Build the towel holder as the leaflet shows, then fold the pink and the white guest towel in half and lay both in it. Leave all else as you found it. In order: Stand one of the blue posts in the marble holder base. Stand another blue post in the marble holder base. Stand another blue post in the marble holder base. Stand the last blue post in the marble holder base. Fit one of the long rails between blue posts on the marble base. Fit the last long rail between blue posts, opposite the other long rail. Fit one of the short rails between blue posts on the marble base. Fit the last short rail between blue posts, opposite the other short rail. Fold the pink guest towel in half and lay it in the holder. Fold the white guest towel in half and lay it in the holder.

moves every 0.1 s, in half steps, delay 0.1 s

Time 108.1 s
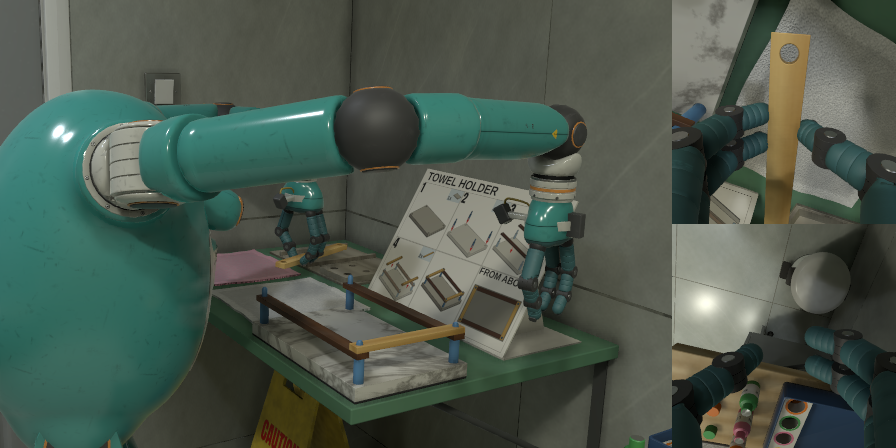C513 R573587514500600500565500576029t500476645i512523646m488523646e512525471 L487599626502600501424500565016t500517644i512483646m488483646e448545687

L499482394497538501500
L499486408498534499500
L498492428500528500500
L498512450500518500500
L499528470498510499500
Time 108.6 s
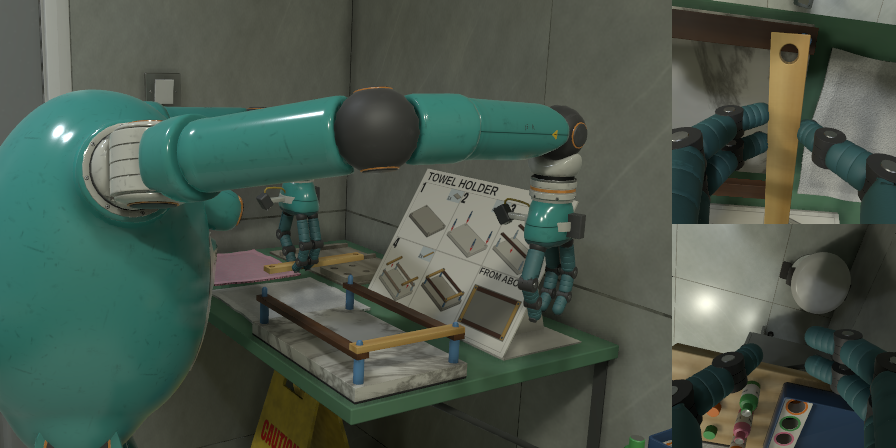C513 R573587514500600500565500576029t500476645i512523646m488523646e512525471 L486596601501600501447500585016t500517644i512483646m488483646e465546672

L499524488
hold
L500500500500500500500
hold
L498500504
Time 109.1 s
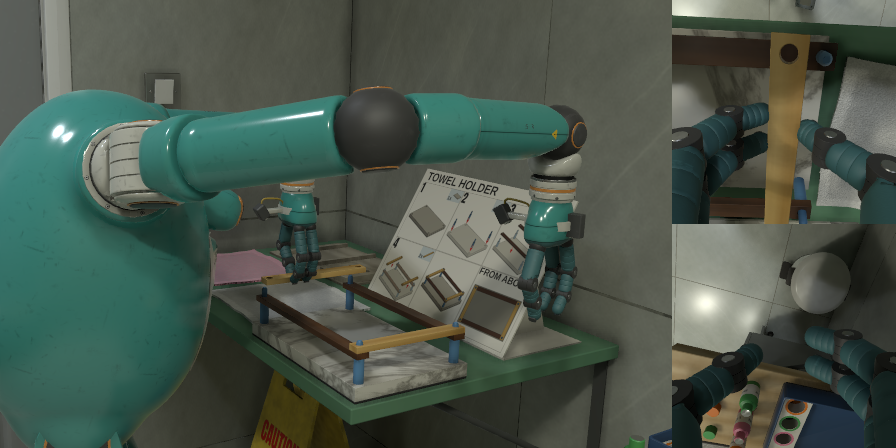C513 R573587514500600500565500576029t500476645i512523646m488523646e512525471 L486600599501600500450500586016t500517644i512483646m488483646e465548671

L493502519498498499500
L488504532497496501500
L488508532
L492510525497498501500
L496514513
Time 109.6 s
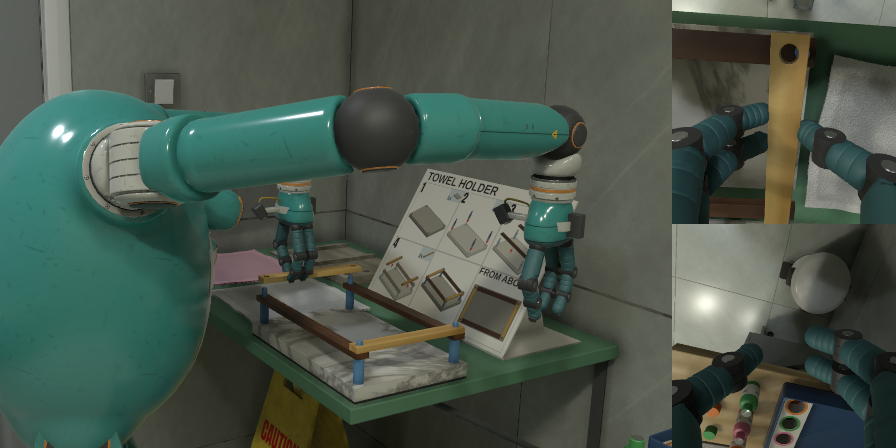C513 R573587514500600500565500576029t500476645i512523646m488523646e512525471 L484601605501600499448501585016t500517644i512483646m488483646e460549677

L498516504
L500518500
L500518500
hold
hold
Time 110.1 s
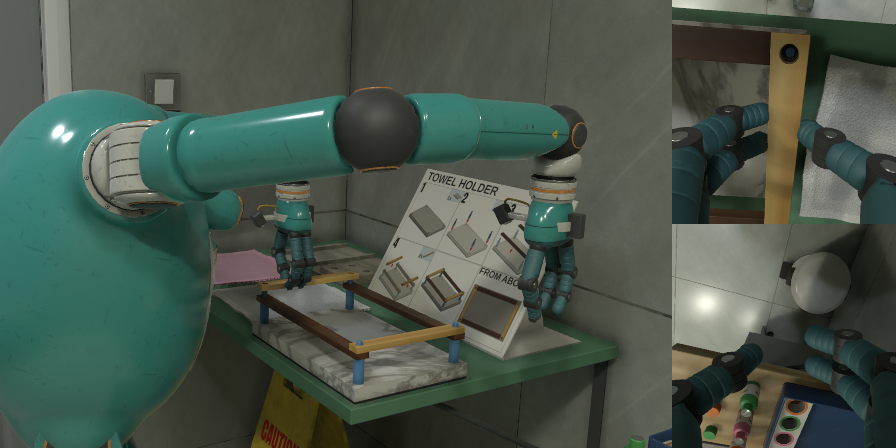C513 R573587514500600500565500576029t500476645i512523646m488523646e512525471 L483606606501600498448502585016t500517644i512483646m488483646e459552678

hold
Rt500491500i500509500m500509500 L500512500
Rt500484500i500516500m500516500 L500522500t500488496i500511497m500510497
L500516500t500496499i500504499m500503499
Rt500491500 Lt500501500i500499500m500499500
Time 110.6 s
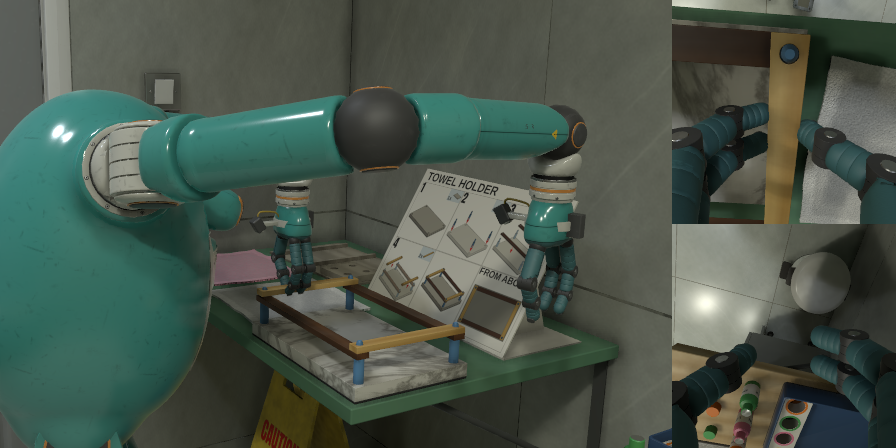C513 R573587514500600500565500576050t500466646i512533647m488533647e512525471 L484608606501600498448502585016t500517645i512484646m488483646e458553678

Ri500504500m500504500 Lt500502500i500498500m500498500
Lt500503500i500497500m500497500
hold
R500498500
Lt500501500i500498500
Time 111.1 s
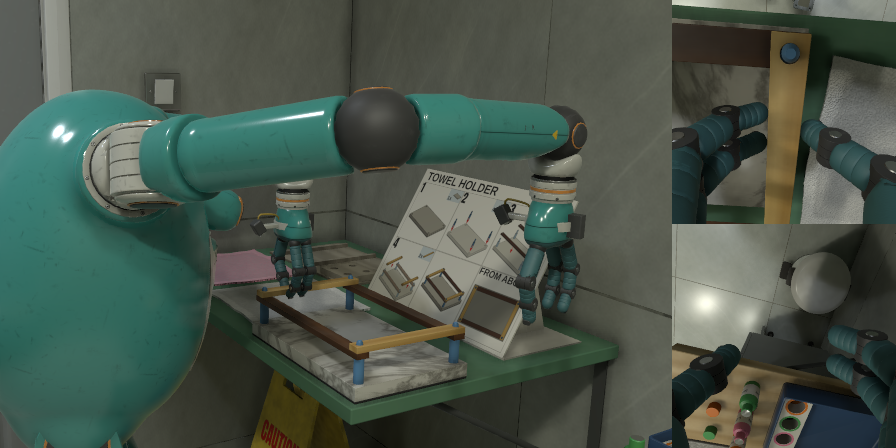C513 R573587514500600500565500576061t500460646i512538647m488539647e512525471 L484609606501600498448502585023t500521645i512480647m488480646e458553678

Lt500501500i500498500m500499500
Lt500502500
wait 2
R496502503 L501494498t500505500i500495500m500495500
R475510514 L505464498502500501500t500513500i500487500m500487500
R449520526 L513438496504504502500t500516500i500484500m500483500
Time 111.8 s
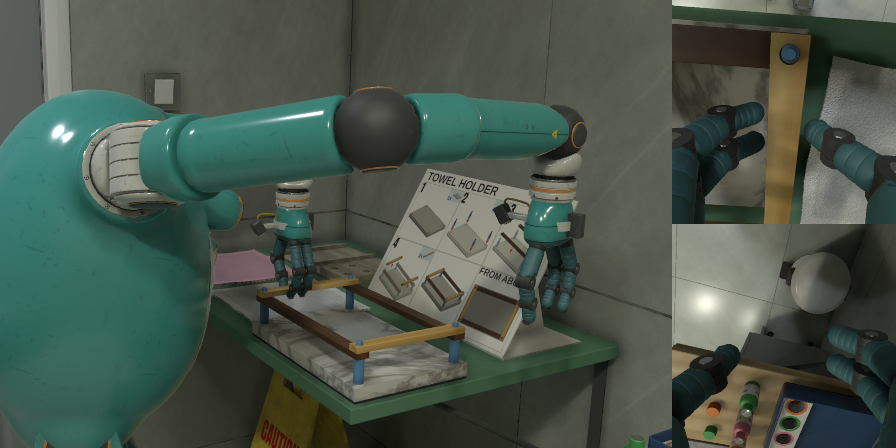C513 R572588515500600500565500576061t500460646i512539647m488539647e511525470 L484607606501600498448502585032t500525645i512476647m488477646e459552678

R428528538 L531446487502518501500i500487500
R421532541 L551474479500536500500m500492500
R429530538 L574488472500550500500
R448520528 L592494468500560500500
R472510515 L602496462500564500500
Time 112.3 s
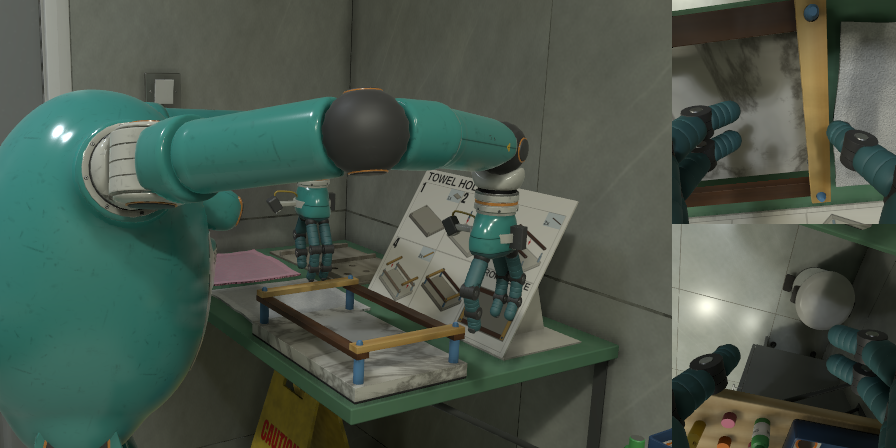C513 R554595524500600500565500576061t500460646i512539647m488539647e508526465 L497598601500600500475500597061t500540645i512461647m488461646e468547668

R491504504 L603496460498564499500
L602496462499566497500
L604496462499566497500
L601498463499564497500e535482417
R500500500 L594498464499560497500
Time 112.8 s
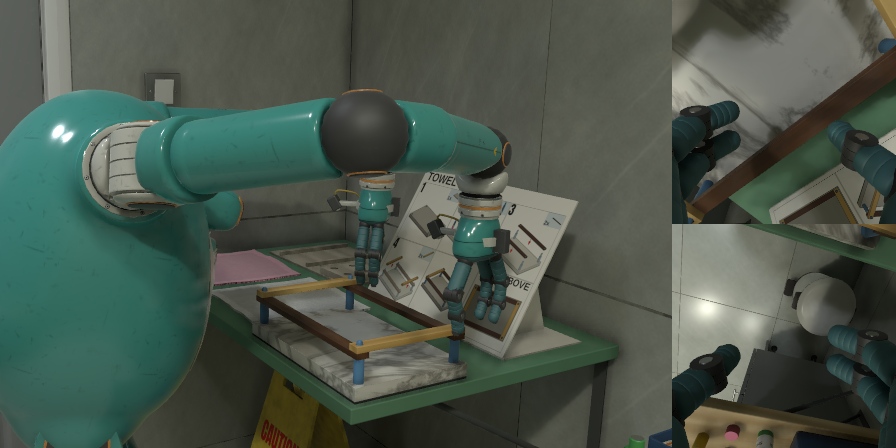C513 R552596525500600500565500576061t500460646i512539647m488539647e509526465 L524596590499600500534500594061t500540645i512461647m488461646e479544646

L578496470499550497500
L558496478499538497500
L532498489499522497500
hold
L502500501
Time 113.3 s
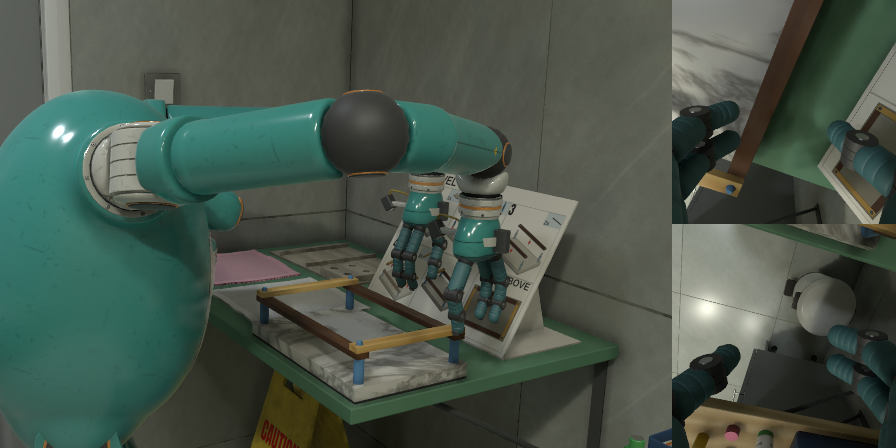C513 R552596525500600500565500576061t500460646i512539647m488539647e509526465 L540596584499600500564500577061t500540645i512461647m488461646e483542632

hold
hold
B500501504
B501502512
B501502521
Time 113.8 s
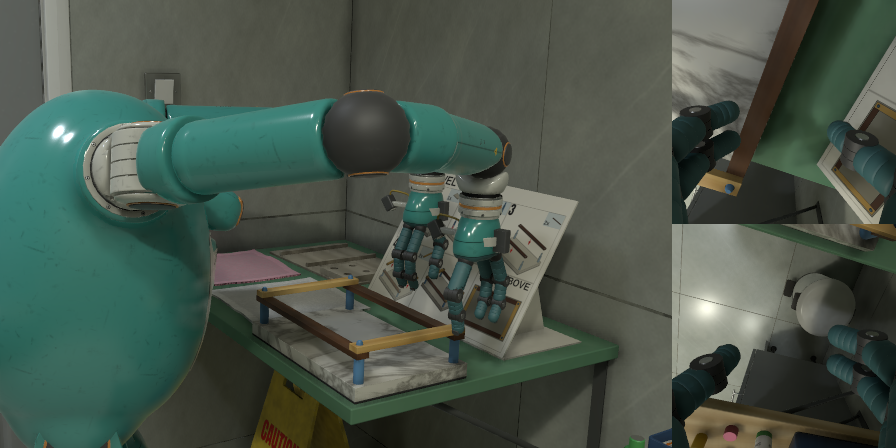C513 R552596528500600500563500577061t500460646i512539647m488539647e510526467 L539596586500600500563500578061t500540645i512461647m488461646e481542634

B501503529
B502505536
B502506544
B502507552
B502508558
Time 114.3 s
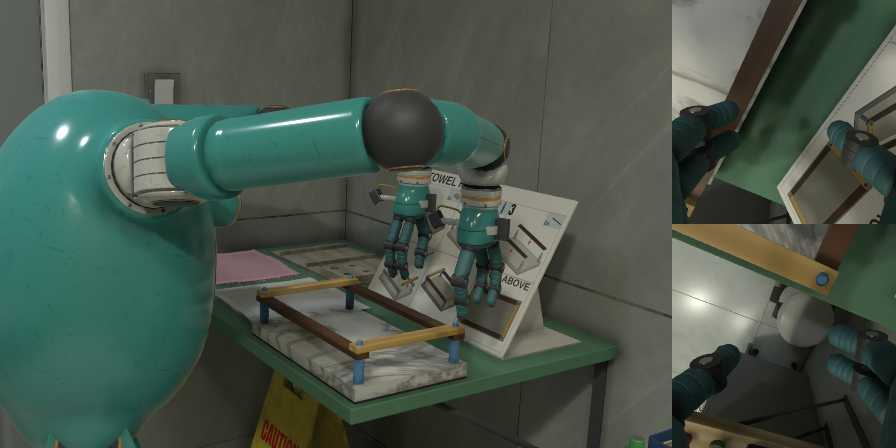C513 R556596551500600500551500586061t500460646i512539647m488539647e523526485 L535596607500600500551500586061t500540645i512461647m488461646e470542646

B503508563
B503509568
B503510573
B503510577
B503510580
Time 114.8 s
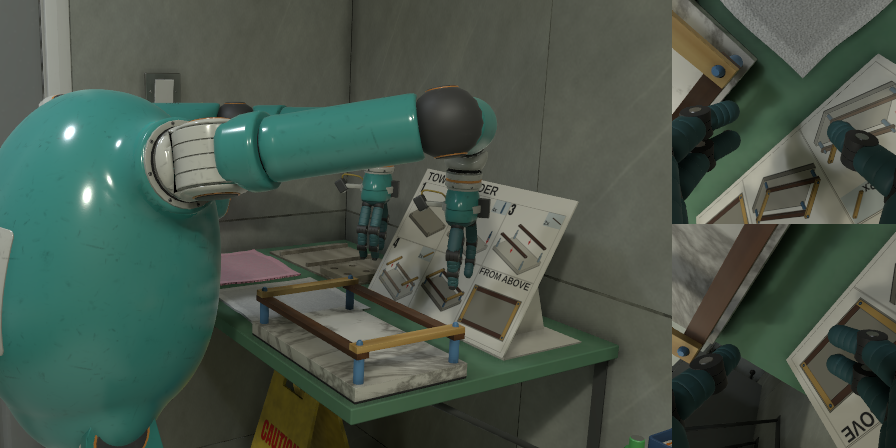C513 R553596593500600500527500596061t500460646i512539647m488539647e539526520 L518596641500600500527500596061t500540645i512461647m488461646e446542662

B503511582
B503511582
B503511584
B503511583
B503511581
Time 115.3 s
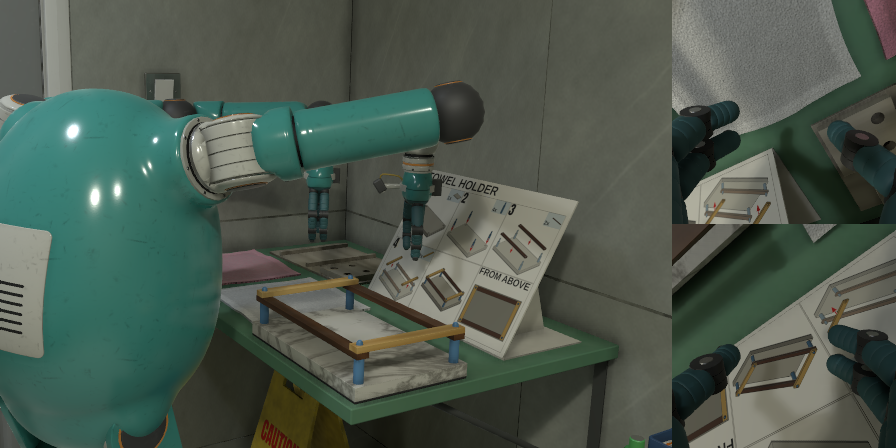C513 R536596640500600500496500600061t500460646i512539647m488539647e545526566 L488596675500600500496500600061t500540645i512461647m488461646e413542673

B503511578
B503510575
B503509570
B502509566
B502508560
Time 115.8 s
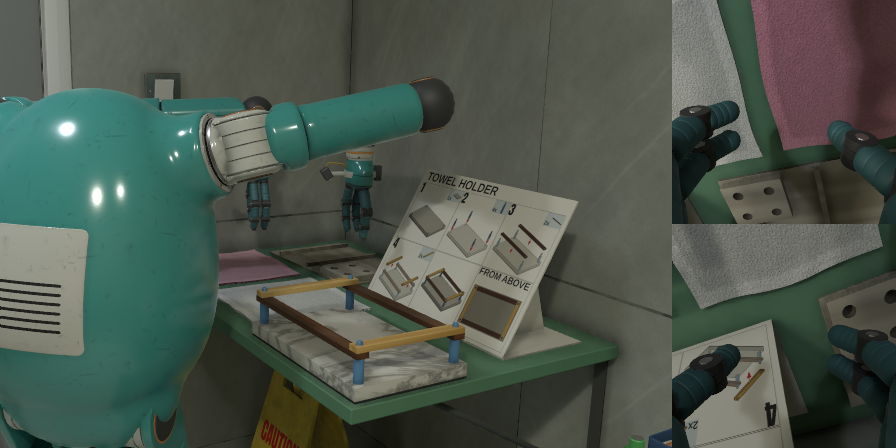C513 R510596675500600500469500595061t500460646i512539647m488539647e538526607 L454596696500600500469500595061t500540645i512461647m488461646e382542673

B502507554
B502506547
B502505540
B501504532
B501503524
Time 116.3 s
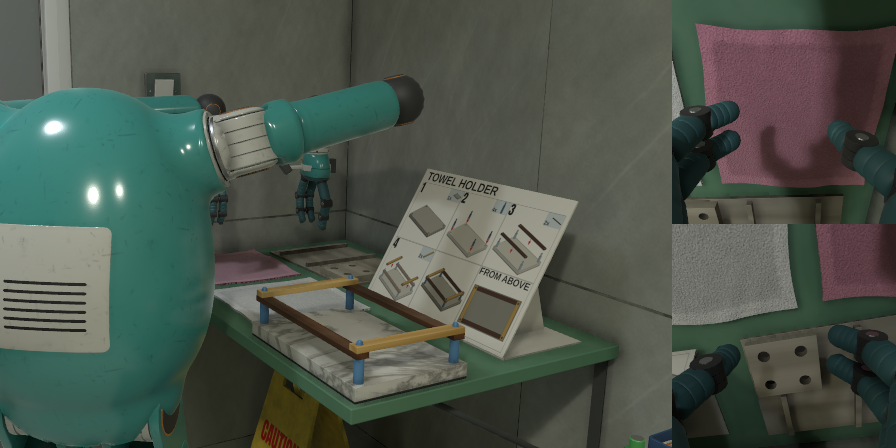C513 R489596693500600500453500588061t500460646i512539647m488539647e529526630 L430596704500600500453500588061t500540645i512461647m488461646e364542669

B501502515
B501501507
hold
hold
hold
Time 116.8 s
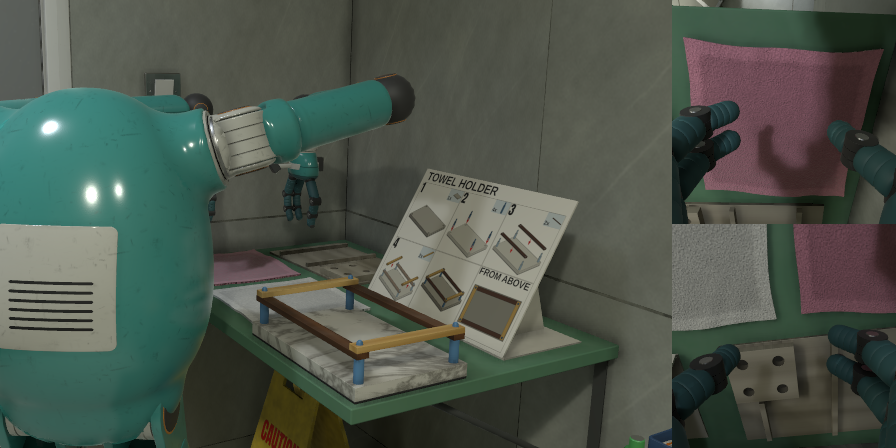C513 R485596695500600500451500587061t500460646i512539647m488539647e527526634 L426596705500600500450500587061t500540645i512461647m488461646e361542668

hold
hold
R483506524 L502512496
R465510548 L505522490500502500500
R448516569 L503530494
R441516580 L500528500
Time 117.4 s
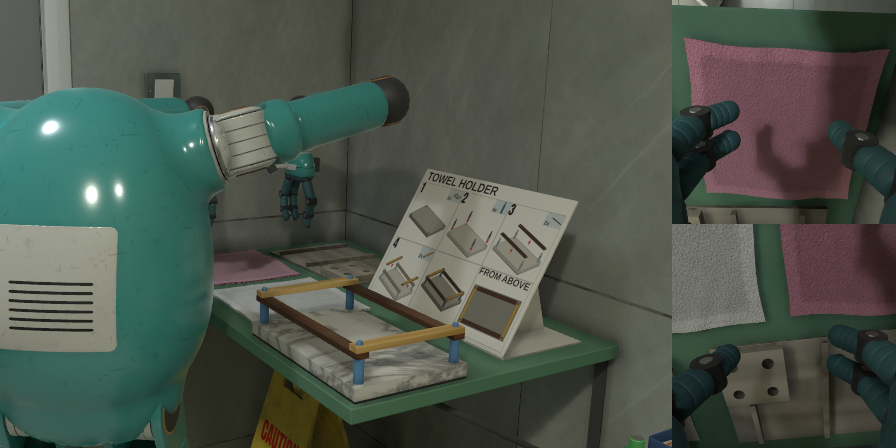C513 R480597702500600500451500587061t500460646i512539647m488539647e520528643 L427599703500600500451500587061t500540645i512461647m488461646e361544668

R439518584 L500520500
R441516582
R453512565
R463510548e444508534
R481506526
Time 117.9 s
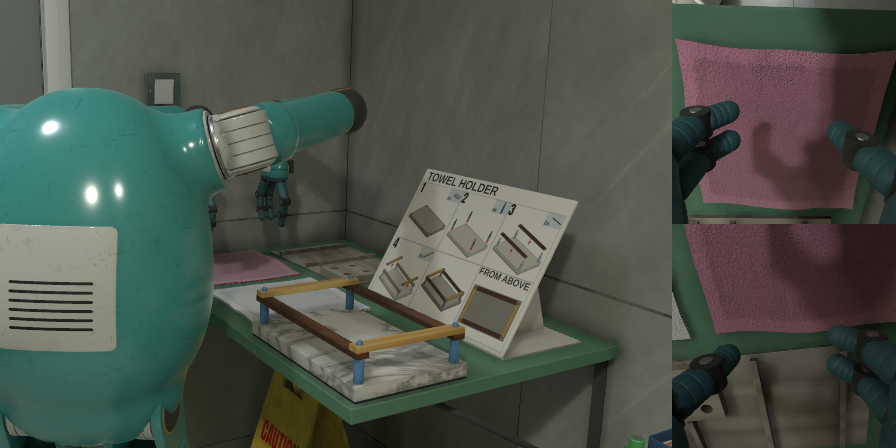C513 R466602722500600499451501587061t500460646i512539647m488539647e501534658 L427602704500600500451500587061t500540645i512461647m488461646e361546668

hold
hold
hold
R501526494502502502500 L501524492
R500552486 L502552484502500500500
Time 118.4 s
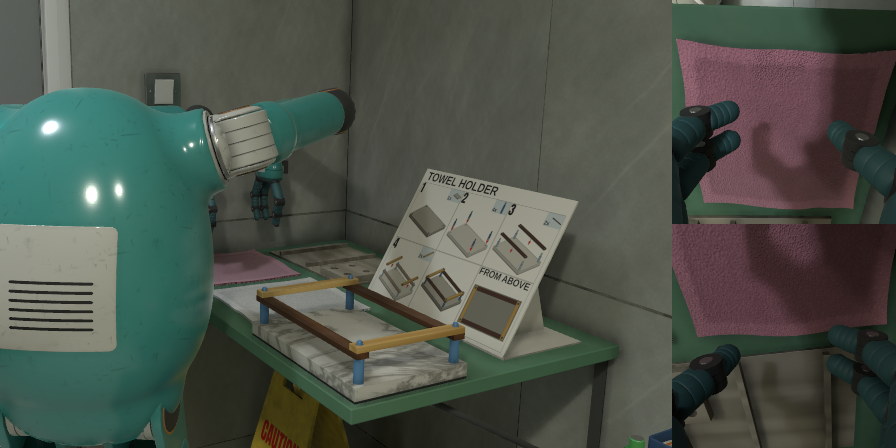C513 R464602724500600500451500587061t500460646i512539647m488539647e501535659 L427602704500600500451500587061t500540645i512461647m488461646e361547668

R500572482504500502500 L502574480502500502500
R500576482 L502578480502502502500
R502572486 L502572486
R499556492502502500500 L501556494502500500500
R500538498 L500538498
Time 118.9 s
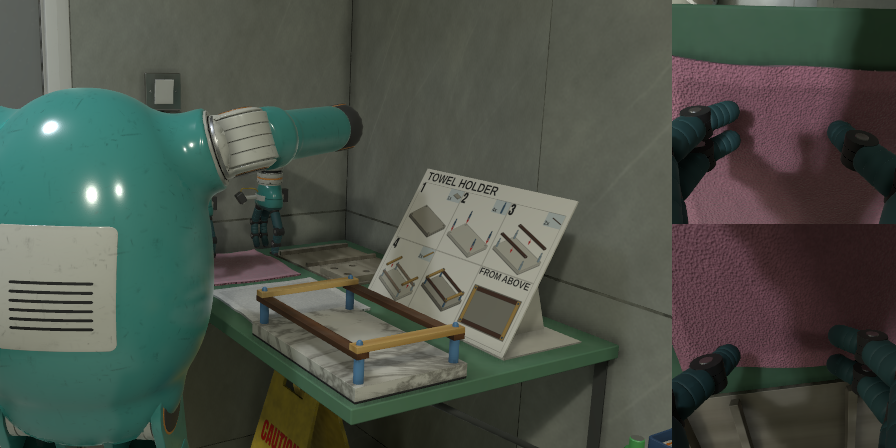C513 R464621720498600502451497587061t500460646i512539647m488539647e504544657 L428621699499600501452498588061t500540645i512461647m488461646e360557667

R500528498e496508502 L498528498
R500512500 L500514500
R500502502
Lm500500501
hold
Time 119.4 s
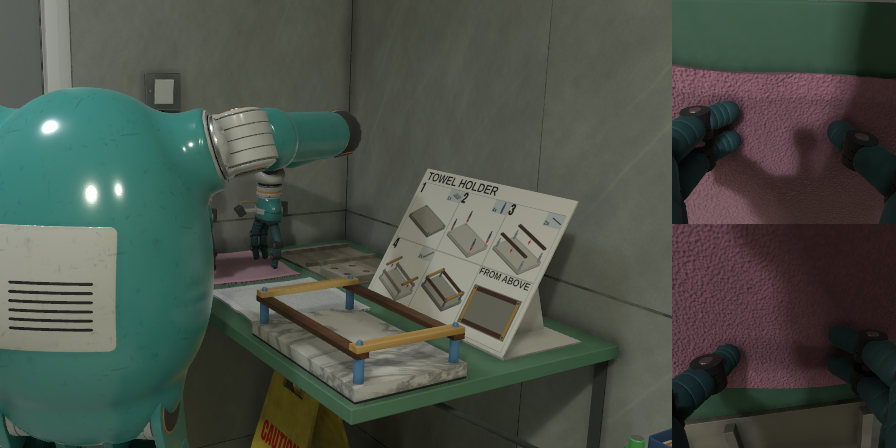C513 R464626720499600503452497588061t500460646i512539647m488539647e503545658 L428625699499600502452498588061t500540645i512461646m488461646e361559666

R500500500
R500502500
R500504502 Lt500501501
R500504502 Lm500499501
hold
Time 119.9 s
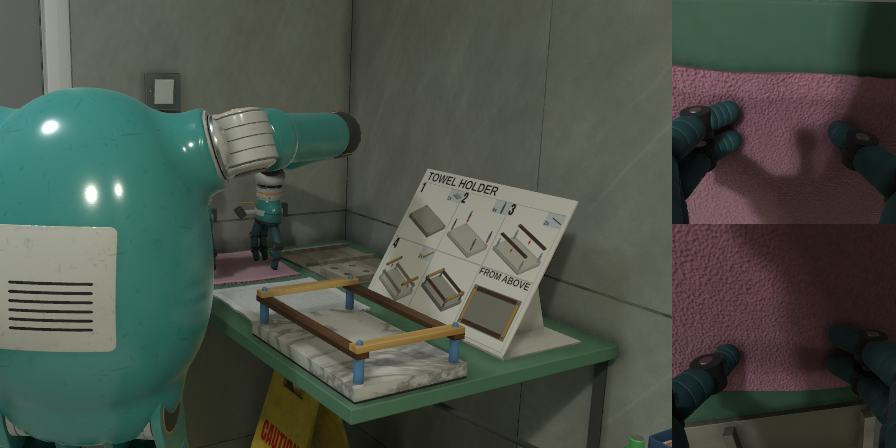C513 R464627720499600503452497588062t500460646i512539647m488539647e503545658 L428625699499600501452498588061t500540646i512462646m488462647e361559666

hold
R500502500 Li500498501
R500506500
Lm500498501
Li500498500
Lt500500499
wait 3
Rt500504500i500496500m500496500 L500504500t500496500i500503500m500503500
R500506502t500505500i500495500m500495500 Lt500495500i500505500m500505500
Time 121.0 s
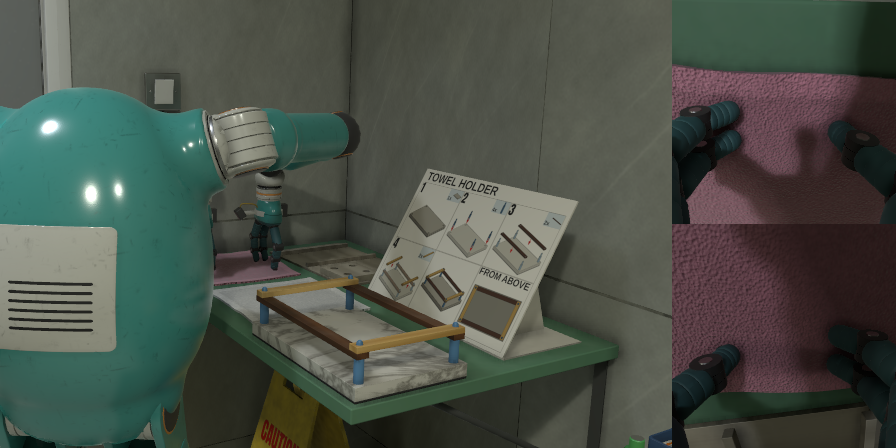C513 R464627720499600503452497588061t500460645i512539647m488539647e503546658 L428625699500600501452499588061t500540645i512461647m488461647e360559666

hold
Rt500501500i500495500m500495500 Lt500495500i500505500m500505500
Ri500495500m500495500 L498504504t500495500i500505500m500505500
Ri500495500m500495500
Ri500495500m500495500 Lt500495500i500505500m500505500
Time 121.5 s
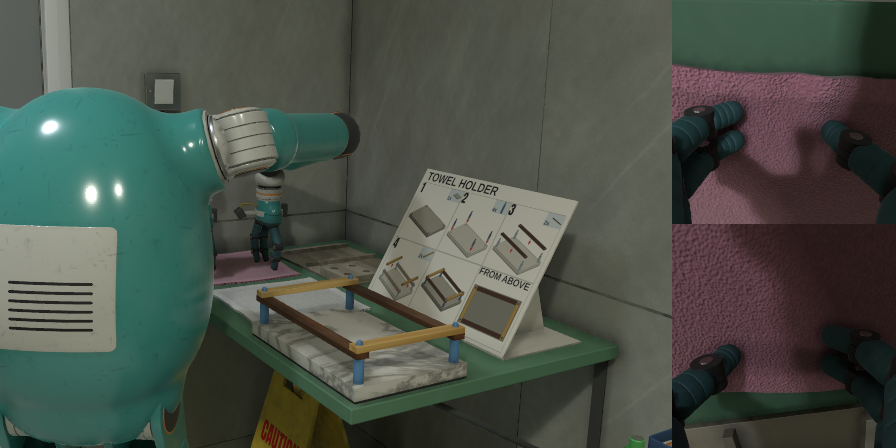C513 R464627720499600503452497588056t500460645i512533647m488533647e503546658 L428625698500600501452499588053t500534645i512464647m488464647e360559666

Rt500501500i500495500m500495500 Lt500495500i500505500
Ri500495500m500495500 Lt500495500i500505500
Ri500494500m500494500 Lt500495500i500505500m500505500
Ri500494500m500494500 Lt500495500i500501500m500501500
Rt500500501i500494500m500494500 Lt500495500
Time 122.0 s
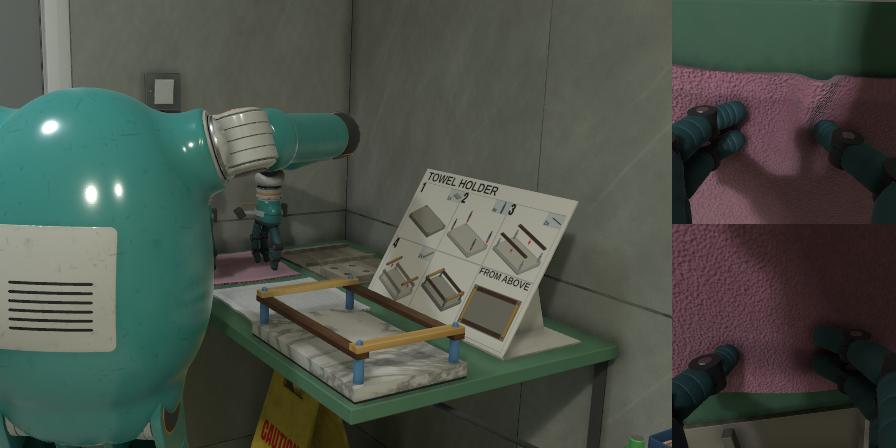C513 R464627720499600503452497588050t500459645i512527647m488527647e503546658 L428625698500600501452499588046t500528646i512466647m488464647e360559666

Ri500494499m500494499 Lt500495500
Ri500494499m500494499 Lt500495500i500501500m500501500
Ri500494500m500494500 Lt500495500i500501500m500501500
Ri500495500m500495500 Lt500494500
Ri500495500m500495500 Lt500494500i500501500
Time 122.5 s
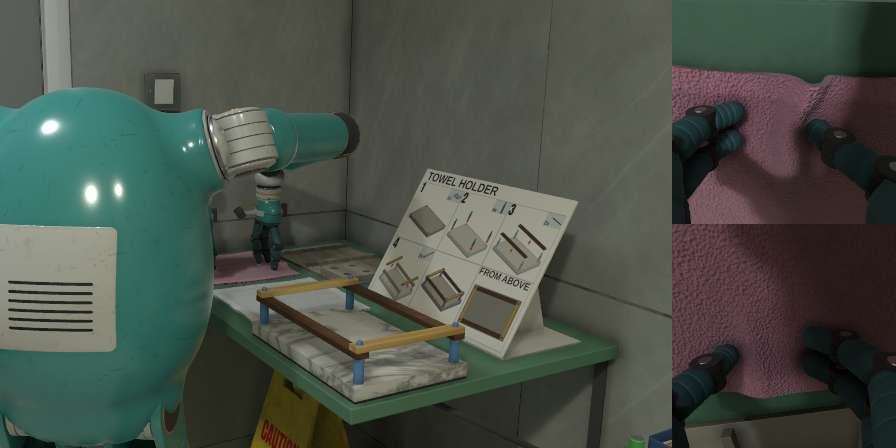C513 R464627720499600503452497588043t500459646i512520647m488519647e503546658 L428625699499600502452498588042t500523646i512464647m488463647e360559666

Ri500494500m500494500 Lt500494500m500501500
Ri500494500m500495500 Lt500493499i500501500
Ri500494500m500495500 Lt500493499m500501500
Rt500500499i500493499m500494499 Lt500493499i500501500
Ri500493499m500494499 Lt500494500m500501500
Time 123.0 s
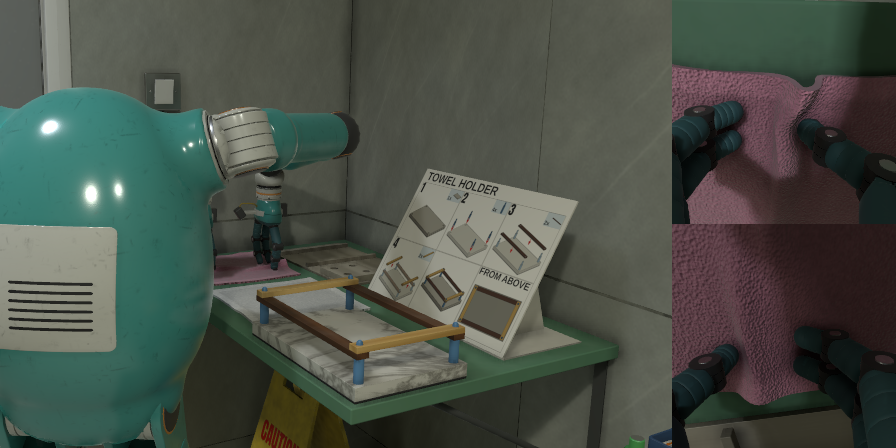C513 R464627720499600503452497588037t500459646i512514648m488513647e503546658 L428625699499600502452498588036t500516646i512464647m488462647e360559666

R502506498i500493499m500494500 Lt500494500
Ri500494499m500495500 Lt500494500
Ri500494499m500495500 Lt500494498i500504500m500504500
Ri500494500m500494500 Lt500486493i500512498m500511499
Ri500494500m500494500 Lt500479488i500519496m500518497
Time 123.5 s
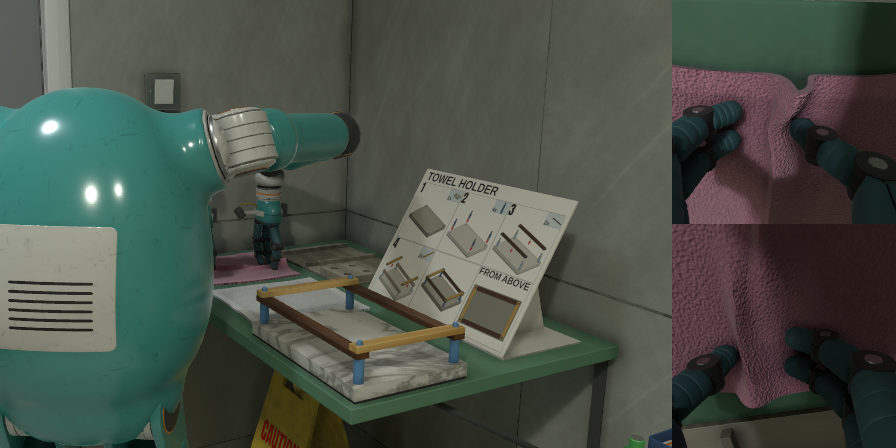C513 R464627720498600503452496588031t500458645i512508647m488506647e503546658 L428625699499600502452498588031t500511646i512463647m488461647e360559666

Ri500494499m500494499 Lt500480489i500519496m500520496
Rt500505500i500495497m500495497 Li500515497m500517497
Rt500515498i500489494m500490494 Lt500492498i500510498m500512498
R502506498t500524496i500484492m500485492 Lt500493498i500510498m500509498
Rt500524495i500485493m500486493 Lt500492497i500511497m500509498
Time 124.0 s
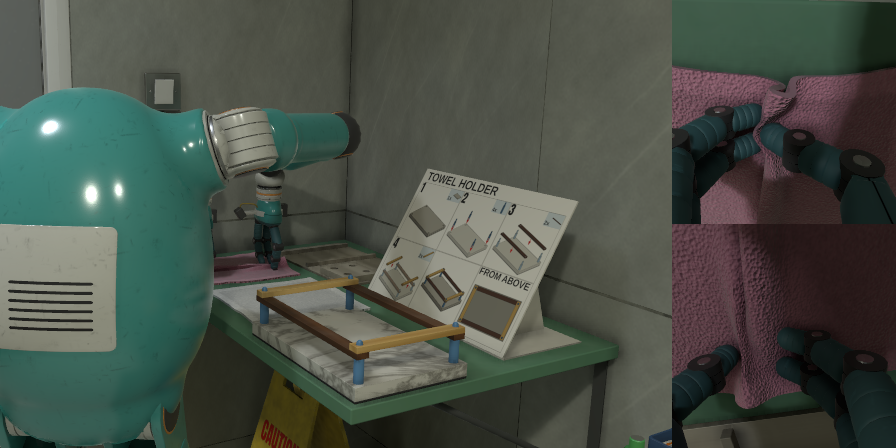C513 R464627720499600503452497588017t500464644i512500644m488497644e503546658 L428626699499600502452498588000t500493638i512479644m488478644e360559666

Rt500518495i500487495m500489495 Lt500491496i500512497m500510497
Rt500515496 Lm500511497
Lt500491495i500513496
Rt500516495 Lt500490495i500514496m500512497
Rt500516495 Lm500513497
Li500515495m500513496
Rt500516495
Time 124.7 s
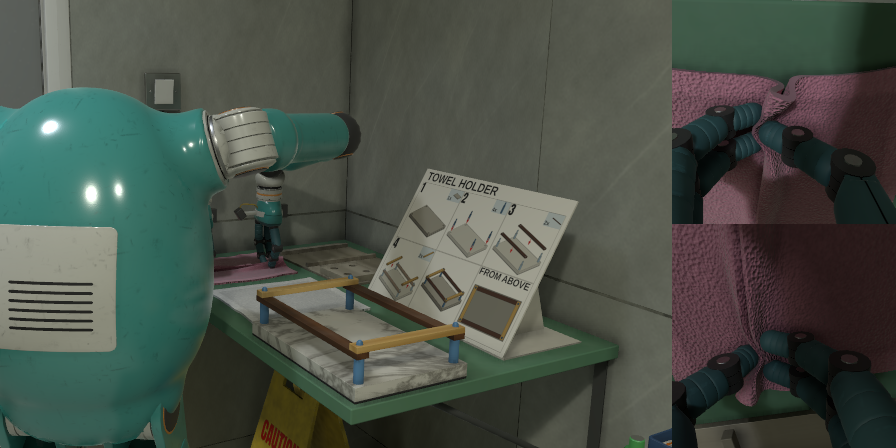C513 R464627720499600503452497588001t500474644i512492643m488492643e503546658 L428625699499600502452498587000t500492640i512478646m488478646e360559666

R500502500 L500502500t500489493m500514495
R498494500 L502494500
R496484500 L506484503m500514496
R496468500496498500500 L506468503498500498500e502478504
R498458498494500497500 L502460500496500498500e497474506
R498470498496500498500 L498472500i500516495
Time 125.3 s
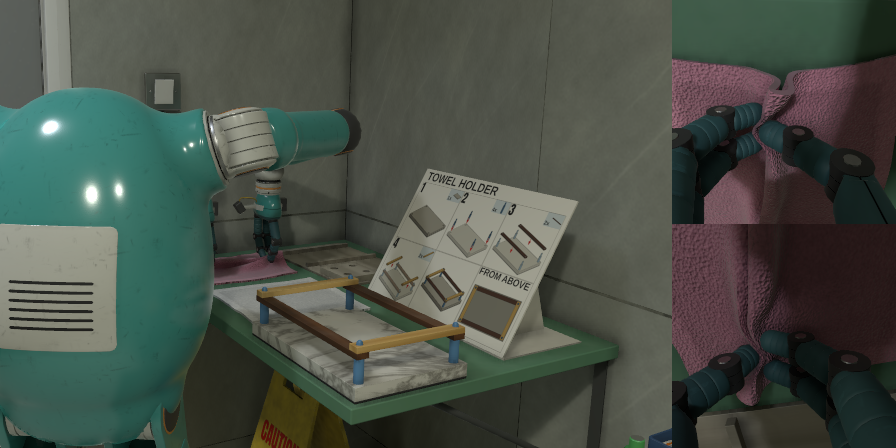C513 R464621720499600501452499588001t500475644i512493643m488493643e503543658 L428619700500600501451499587000t500492640i512479646m488479646e360555667

L500492500498500500500
R500502500498500500500
Lm500514495
hold
R500496500 L500496498
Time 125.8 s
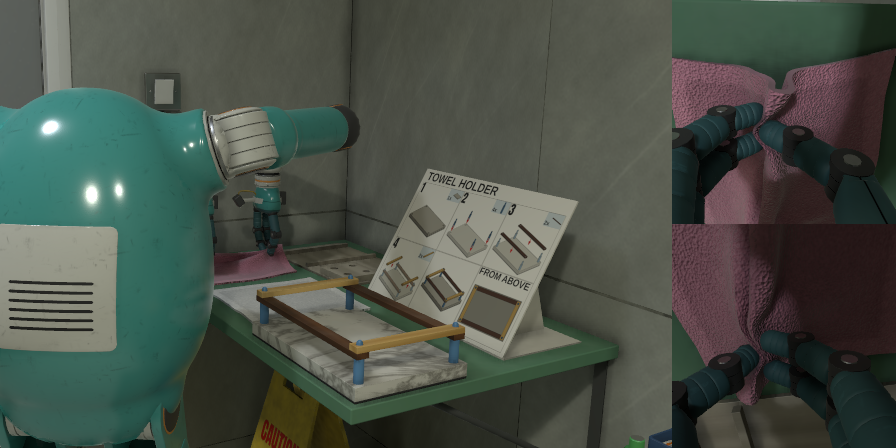C513 R463620719500600500452500588001t500475644i512493643m488493643e502542658 L428618700500600500452500587000t500492641i512479646m488479646e360554667

R500472500 L500472500
R500442500 L500442502
R500418498 L502416500
R498406496e505450492 L500406498
R502404484500504500500e512446485 L501404490498504500500
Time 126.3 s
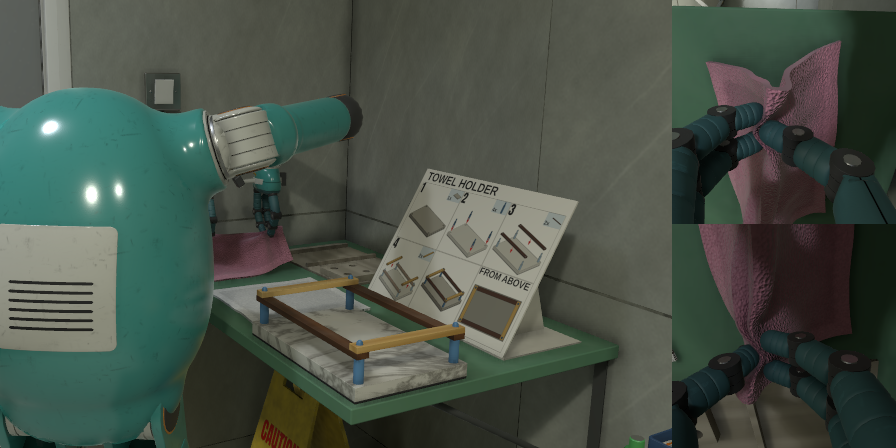C513 R463603719500600500452500588001t500475644i512493643m488493643e504534657 L428601699500600500452500587000t500492641i512479646m488479646e360546668

R503406468500508500500e523446476 L500406480498508500500
R506414446498512500500 L498412464500514500500
R508420430498516500500t500516495 L497420453500518500500
R508420426500520500500 L497420451500520500500
R508426428500520500500 L499424452498518500500e492454497
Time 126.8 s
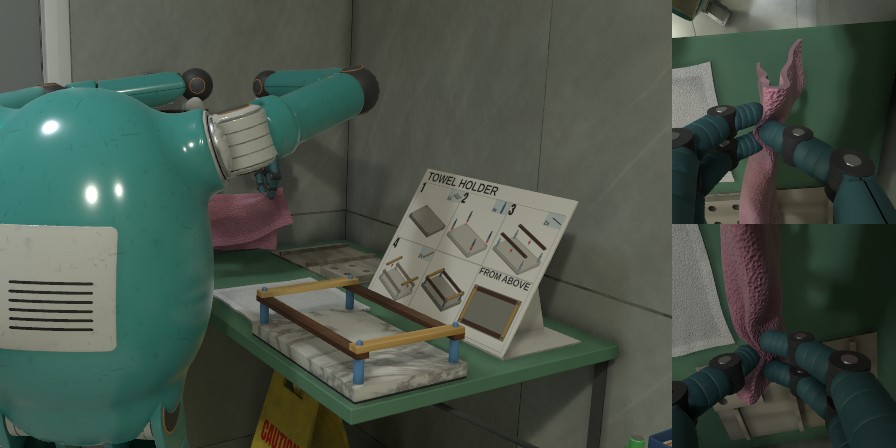C513 R465580705500600501464499593000t500475644i512493643m488493643e513521647 L428578690500600501464499593000t500492641i512479646m488479646e357534668

R507440438498516500500t500516494 L500438460498514500500e492450495
R505454454498512500500 L499456470498512500500e495452493
R501474476 L500476486
L500492496500502500500
R500502500
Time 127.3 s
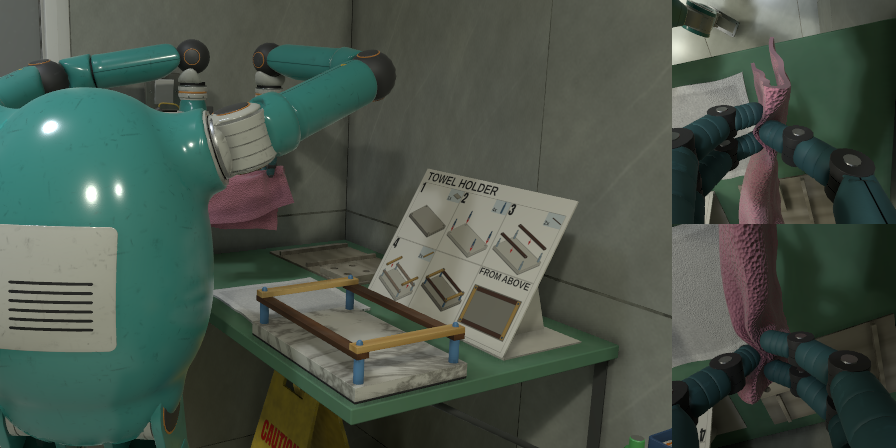C513 R466569694500600501472500596000t500475644i512492643m488493643e518515641 L428567683500600500472500596000t500492641i512479646m488479646e355525667

hold
hold
hold
B500500499
B499500494
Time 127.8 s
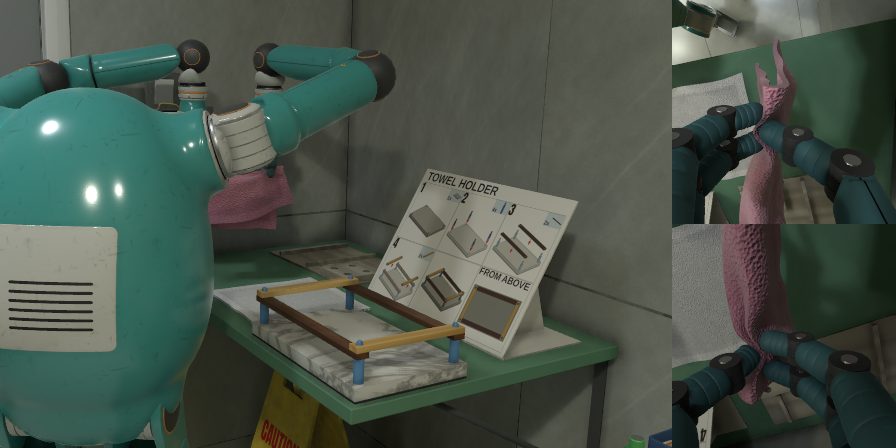C513 R466569694500600500472500596000t500475644i512492643m488493643e518516641 L428567683500600500472500596000t500492641i512479646m488479646e355525667

B498500486
B497500476
B495501467
B494501459
B493501452
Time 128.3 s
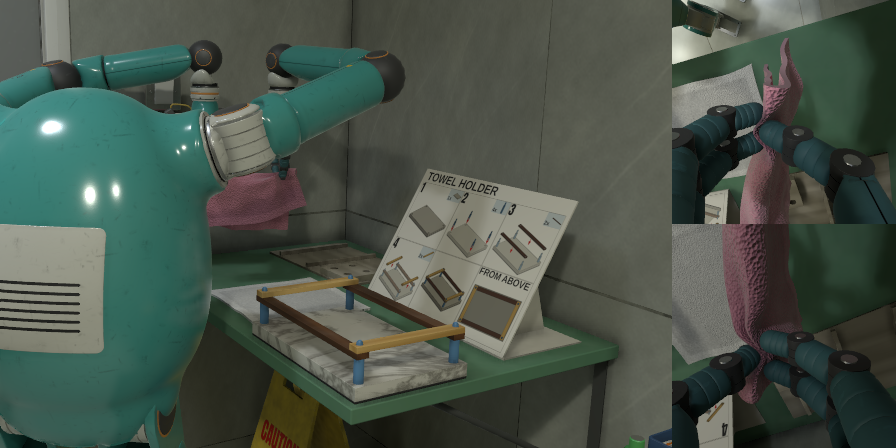C513 R476569686500600500482500598000t500476644i512492643m488493643e523516627 L437568678500600500481500598000t500492641i512479646m488479646e364525670

B492501444
B491501438
B490501432
B490501427
B489502423
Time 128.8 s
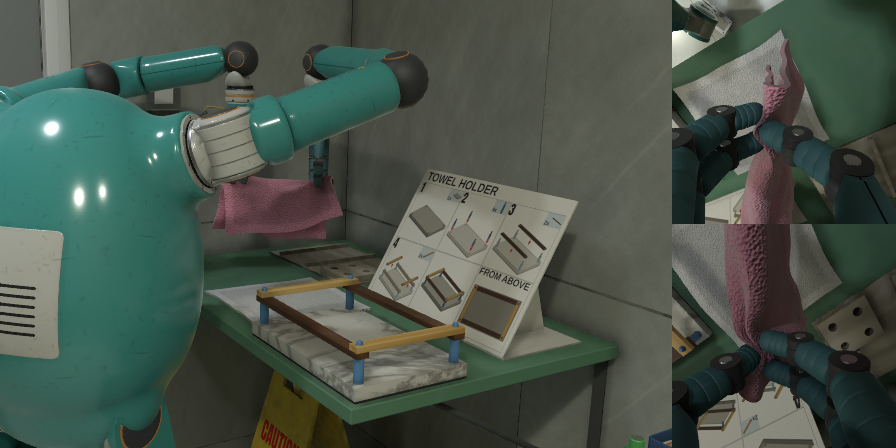C513 R498569660500600500505500600000t500476644i512492643m488493643e529516592 L458568662500600500505500600000t500492641i512479646m488479646e385525671

B489502420
B489502419
B488502418
B488502418
B489501419
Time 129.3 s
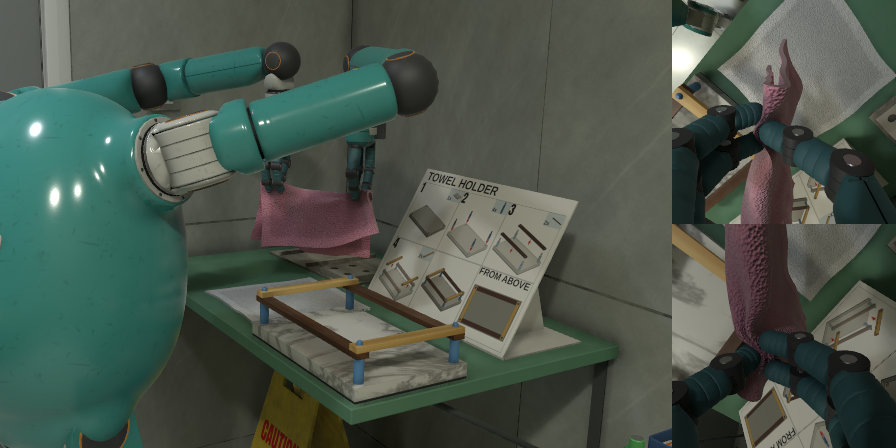C513 R516569622500600500535500594000t500476644i512492643m488493643e525516548 L479568636500600500535500594000t500492641i512479646m488479646e412525667

B489501421
B489502425
B490502429
B491501434
B491501440
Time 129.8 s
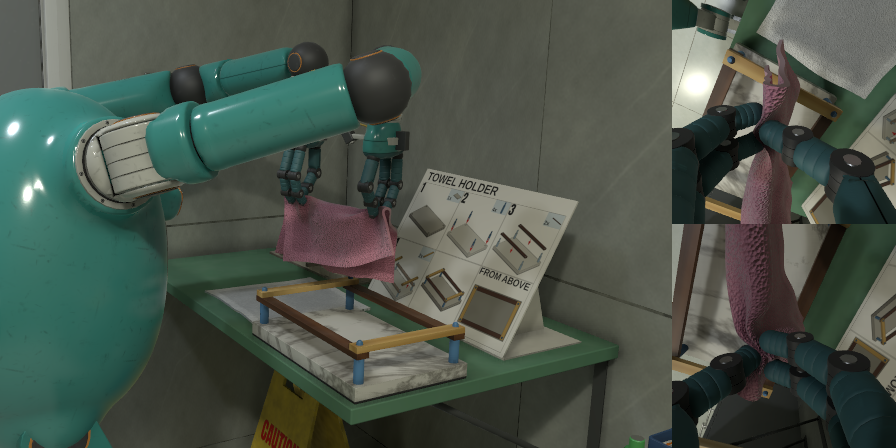C513 R522569584500600500560500580000t500476644i512492643m488493643e510516510 L489567607500600500560500580000t500492641i512479646m488479646e434525656

B492501447
B494501455
B495501462
B496500471
B497500480
